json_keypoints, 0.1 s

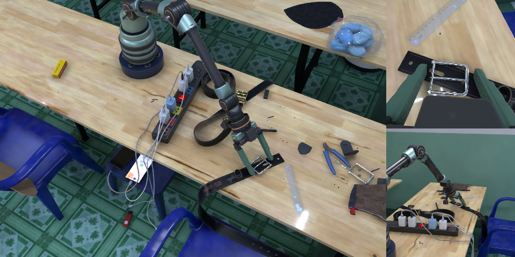R 617 -216 499, 62 -22 -75, -33 -94 0, 72. Camera 818 -879 1596, -34 50 -80, 86 51 -5
{"arm": {"points": [542.6, -189.6, 588.7, 632.8, -172.6, 498.8, 602.1, -259.0, 498.4]}}

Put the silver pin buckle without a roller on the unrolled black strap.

{"arm": {"points": [542.0, -189.2, 590.7, 632.2, -172.1, 500.8, 601.5, -258.6, 500.4]}}
